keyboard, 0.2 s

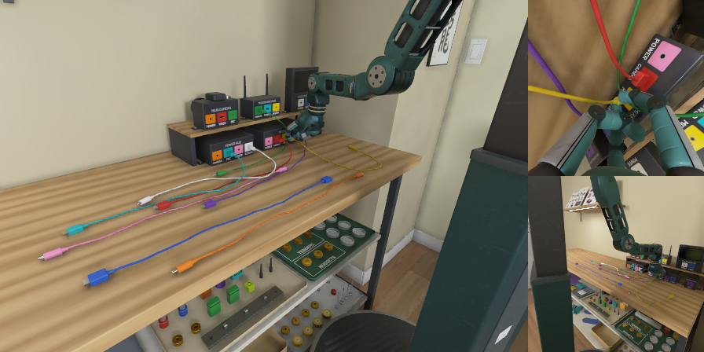R 114 334 1064, -45 72 52, -48 -69 54, 20, tips 0 29 106, 11 6 150, -11 6 150. Base. Camera 370, 0 42 91, 100 -1 0

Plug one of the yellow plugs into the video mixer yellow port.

> w1 x15
